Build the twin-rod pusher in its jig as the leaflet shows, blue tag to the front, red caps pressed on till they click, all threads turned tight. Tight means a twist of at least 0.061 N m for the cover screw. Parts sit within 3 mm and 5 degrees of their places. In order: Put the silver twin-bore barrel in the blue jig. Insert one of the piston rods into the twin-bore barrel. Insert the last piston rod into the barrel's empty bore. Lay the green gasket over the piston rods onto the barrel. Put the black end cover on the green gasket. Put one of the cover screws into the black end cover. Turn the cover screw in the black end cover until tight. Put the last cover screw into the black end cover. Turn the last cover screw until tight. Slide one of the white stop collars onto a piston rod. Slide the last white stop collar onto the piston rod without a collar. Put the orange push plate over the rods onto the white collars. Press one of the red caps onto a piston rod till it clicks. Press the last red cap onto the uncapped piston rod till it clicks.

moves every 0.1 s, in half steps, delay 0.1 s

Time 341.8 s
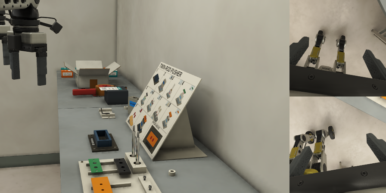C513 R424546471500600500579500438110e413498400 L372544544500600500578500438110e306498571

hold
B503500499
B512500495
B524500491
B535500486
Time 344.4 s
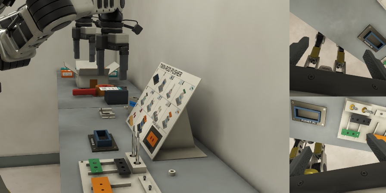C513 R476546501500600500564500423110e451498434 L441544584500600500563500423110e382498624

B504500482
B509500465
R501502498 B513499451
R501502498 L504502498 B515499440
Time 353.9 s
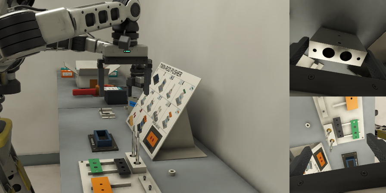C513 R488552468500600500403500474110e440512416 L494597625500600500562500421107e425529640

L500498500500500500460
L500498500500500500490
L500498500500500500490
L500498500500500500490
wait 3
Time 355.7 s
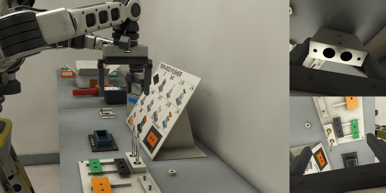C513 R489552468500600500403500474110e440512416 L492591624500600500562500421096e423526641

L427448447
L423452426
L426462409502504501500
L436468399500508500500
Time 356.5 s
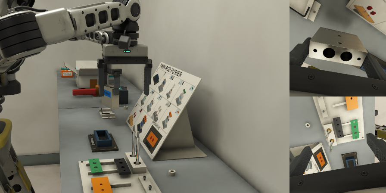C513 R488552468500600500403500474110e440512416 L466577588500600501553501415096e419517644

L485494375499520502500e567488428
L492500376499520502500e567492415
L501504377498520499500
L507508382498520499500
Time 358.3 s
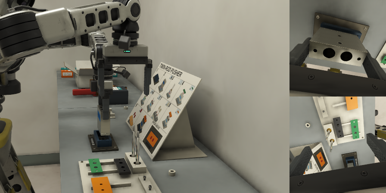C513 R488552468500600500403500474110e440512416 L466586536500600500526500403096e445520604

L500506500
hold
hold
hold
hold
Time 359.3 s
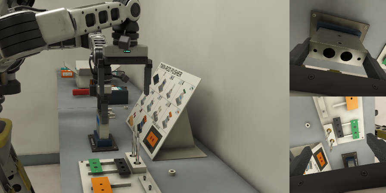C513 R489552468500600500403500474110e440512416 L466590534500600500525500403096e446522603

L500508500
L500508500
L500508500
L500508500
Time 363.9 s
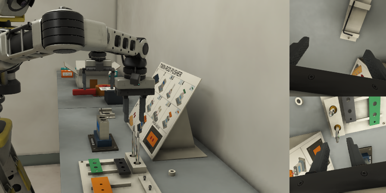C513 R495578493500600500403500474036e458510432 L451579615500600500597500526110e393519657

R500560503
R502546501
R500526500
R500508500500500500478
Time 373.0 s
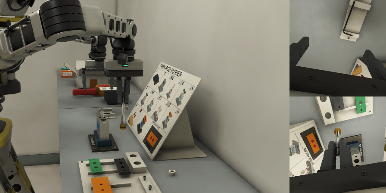C513 R484564503500600500403500474009e457504434 L451579615500600500597500526110e393519657

R438478601
R442488596
R450504582e522476577
R460516565e516484565
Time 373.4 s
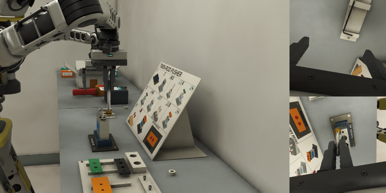C513 R471560524500600500403500474009e464496450 L451579615500600500597500526110e393519657

R478528539
R492532517
R498522503
hold
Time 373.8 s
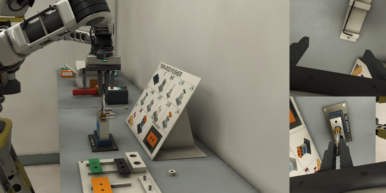C513 R467566531500600500403500474009e467495460 L451579615500600500597500526110e393519657

hold
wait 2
R501506498
R501516498
R500534500
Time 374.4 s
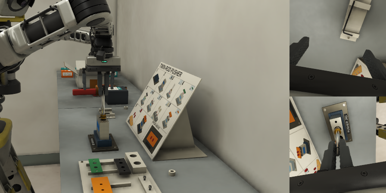C513 R467567531500600500403500474009e467496460 L451579615500600500597500526110e393519657

R500550500
R500564500
R500566500
R500558500e512520514
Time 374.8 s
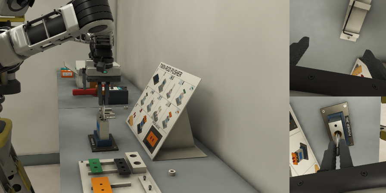C513 R467577531500600500403500474009e469500462 L451579615500600500597500526110e393519657

R500544500
R500524500
R500508500500500500513
R500500500
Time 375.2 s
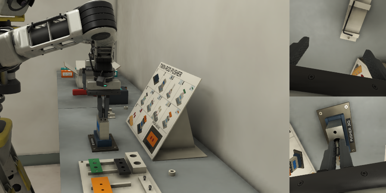C513 R467587531500600500403500474009e471504464 L451579615500600500597500526110e393519657

hold
hold
hold
hold
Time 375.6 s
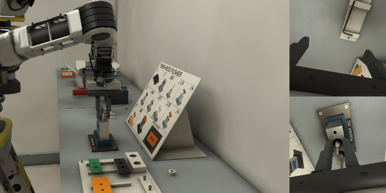C513 R467587531500600500403500474022e471504464 L451579615500600500597500526110e393519657

hold
hold
R500496500
R500474500
R500450497
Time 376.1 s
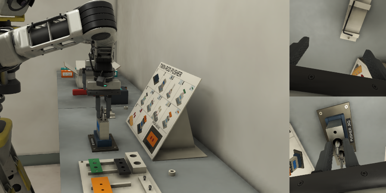C513 R467586531500600500403500474022e471504464 L451579615500600500597500526110e393519657

R500440490
R501446476499500502508
R501466443499498502500
R499490412500498500519
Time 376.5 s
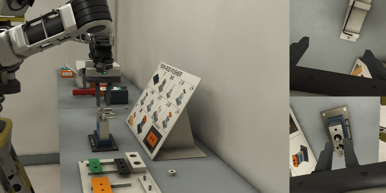C513 R467574527500600500403500474030e468499459 L451579615500600500597500526110e393519657

R500510394e456518396
R501524390500500500509e447528394
R501534393
R500542394499498502500
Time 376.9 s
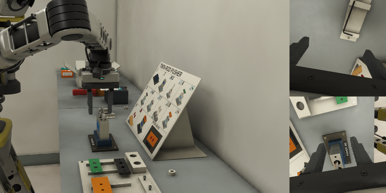C513 R467577504500600501404500473050e459503437 L451579615500600500597500526110e393519657

R501550400e436572416
R500558407498498499500e432570428
R501562426e443562449
R500562447e460546470
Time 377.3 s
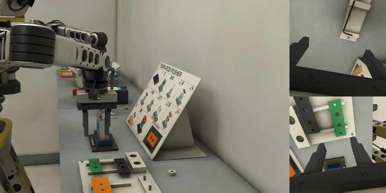C513 R467589484500600501404500472050e445517418 L451579615500600500597500526110e393519657

R500558470e482528487
R501548486e497518498
R501528496
hold
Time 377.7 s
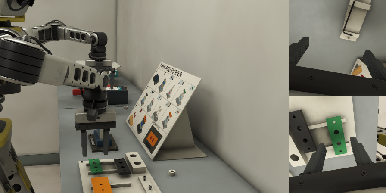C513 R467600478500600500404500472050e440524414 L451579615500600500597500526110e393519657

hold
hold
hold
R500518503500502500494
R499538504500504500492
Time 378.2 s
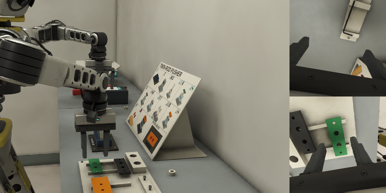C513 R468600478500600500404500472048e440525414 L451579615500600500597500526110e393519657

R500540503
R499528502
R500514500
R500506500500500500487
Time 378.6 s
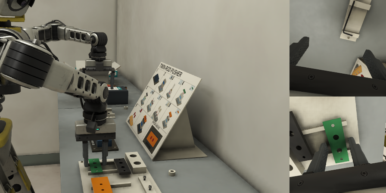C513 R467608478500600500404500474042e443526416 L451579615500600500597500526110e393519657

hold
hold
hold
R500476503500500500496
R500450507
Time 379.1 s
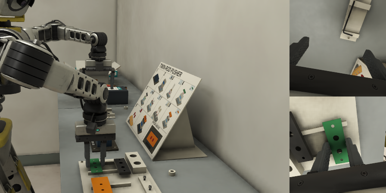C513 R467608478500600500403500474032e443526416 L451579615500600500597500526110e393519657

R499430522
R498422542
R500422566
R499426584
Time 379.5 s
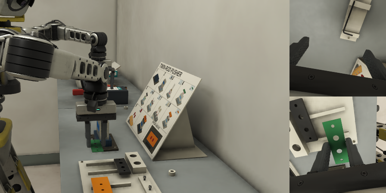C513 R467592485500600500403500474032e444523417 L451579615500600500597500526110e393519657

R498434599
R497442606
R498450609502502501500e565450600
R496458610
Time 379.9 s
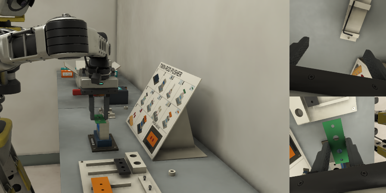C513 R467579506500600499403500474032e459514433 L451579615500600500597500526110e393519657

R497468606
R498480599
R498498582
R500516560
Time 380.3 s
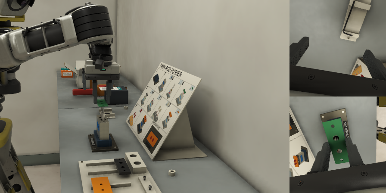C513 R466573528499600500403499475032e470506455 L451579615500600500597500526110e393519657

R499528532
R500534510
R500536500e504510505
R500534500
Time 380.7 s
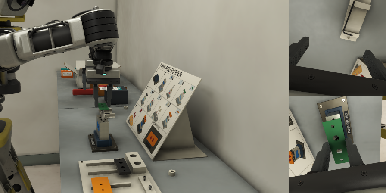C513 R466579534499600500403499475032e473508464 L451579615500600500597500526110e393519657

R500518500
R500506500
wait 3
R501502498
R501506498
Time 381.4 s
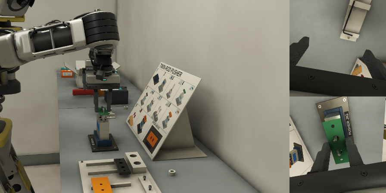C513 R466582534500600500403500475032e473510465 L451579615500600500597500526110e393519657

R501510498
R500512500498498499500
R500512500
R500510500500500500500
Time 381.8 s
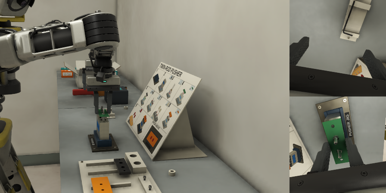C513 R466584534500600500403500474032e473511465 L451579615500600500597500526110e393519657

R500510500
R500512500
R500512500
R500510500
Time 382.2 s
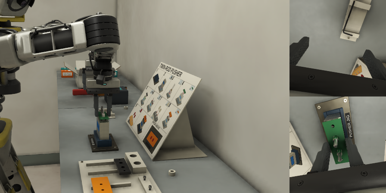C513 R466586534500600500403500474032e474512465 L451579615500600500597500526110e393519657

R500508500
hold
R500502500500502500510
hold
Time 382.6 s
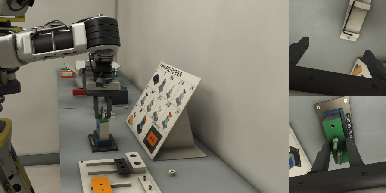C513 R466588534500600500403500474032e474513466 L451579615500600500597500526110e393519657

hold
hold
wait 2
R505474486
R513454467500500500503
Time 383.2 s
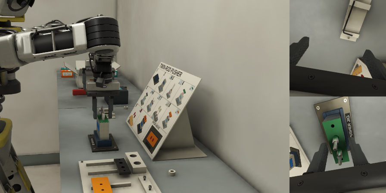C513 R466588534500600500403500475042e474513466 L451579615500600500597500526110e393519657

R524460435
R532480409500498500503
R538496393e457508394
R539506389e449514398
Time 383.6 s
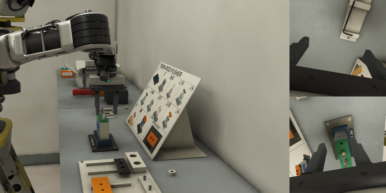C513 R472581519500600500403500474048e469511451 L451579615500600500597500526110e393519657

R539514389e445522408
R541520390e441526415
R540528392
R536536399498500499503
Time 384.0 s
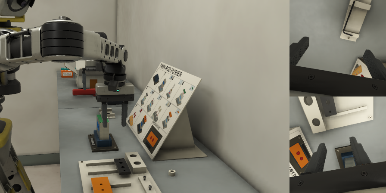C513 R481584495500600501403500474048e457515430 L451579615500600500597500526110e393519657

R531544413
R525550431
R516552457
R507546480
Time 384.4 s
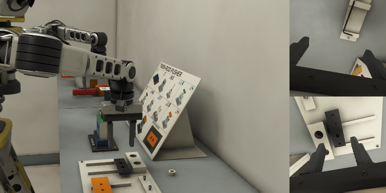C513 R487594478500600500403500474051e448522420 L451579615500600500597500526110e393519657

R502528494
R501510498500500500500
hold
hold
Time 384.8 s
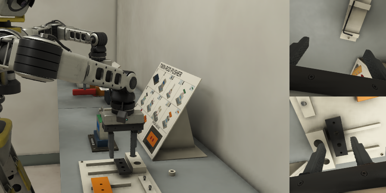C513 R487599476500600500403500474051e448524419 L451579615500600500597500526110e393519657

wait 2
R500520503500500500494
R499538504
R499540504
R500528500e508502506
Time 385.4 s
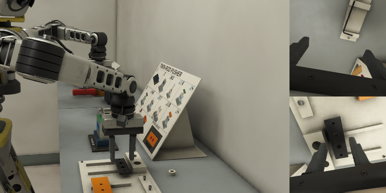C513 R487603477500600500403500474045e449525420 L451579615500600500597500526110e393519657

R500514500e503496502
R498512499499500502484
hold
hold
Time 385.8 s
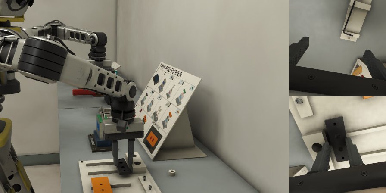C513 R488605477502600500403502474029e450524421 L451579615500600500597500526110e393519657

hold
R491486498
R488458506
R489428527
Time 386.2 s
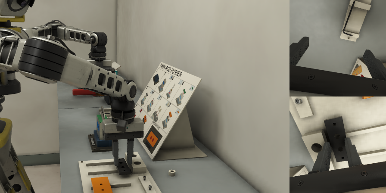C513 R487605477500600500403500474028e449524421 L451579615500600500597500526110e393519657

R482416549
R474418573
R468426589e542460544
R463434598e548454556
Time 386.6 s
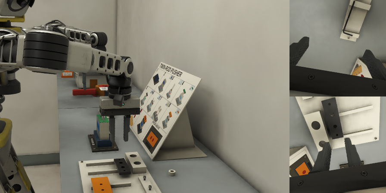C513 R483588487500600500403500474028e452519424 L451579615500600500597500526110e393519657

R461442604e551454572
R462450607e550454583
R462456609
R462466607
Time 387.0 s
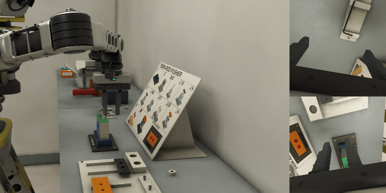C513 R475575509500600499403500474028e463509439 L451579615500600500597500526110e393519657

R464476601
R469494584
R476512565
R487528538
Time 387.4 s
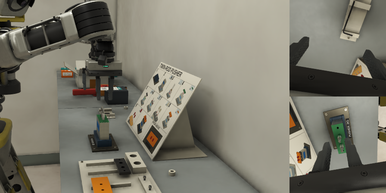C513 R467570530500600499403500474028e470504459 L451579615500600500597500526110e393519657

R495534514
R499536502e505510504
R500534500
R500522500
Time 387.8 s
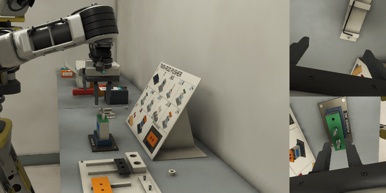C513 R465577535500600499403500474028e472506465 L451579615500600500597500526110e393519657

hold
hold
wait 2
R501498498
R501496498503500500500
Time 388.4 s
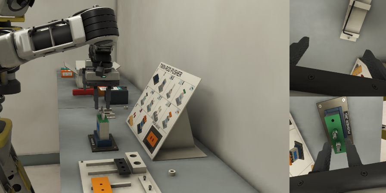C513 R465580535500600500403500474028e473507465 L451579615500600500597500526110e393519657

R500494500506500499500
R498494499
R498494499503502500500
hold
